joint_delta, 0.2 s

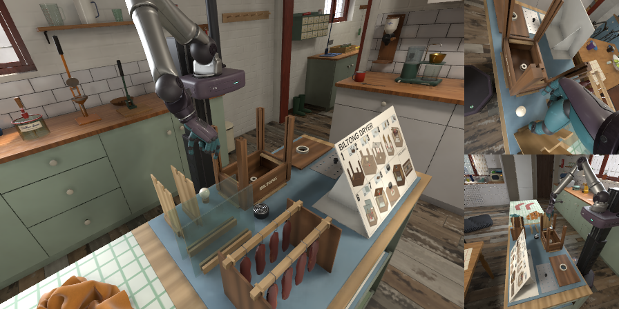R joints 75 51 34 104 -5 33 -92, 376 -264 220, -17 -16 -97, 69 69 -23, 45, tips 15 6 124, 15 88 126, 6 44 74, -10 40 66, -21 39 59. Torso joints 946. Base. Camera 956 -596 597, -68 53 -51, 65 76 -8

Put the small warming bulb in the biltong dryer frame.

R494605462457468448467501t500500500i500500500m500500500r500500500l500500500 B500500500
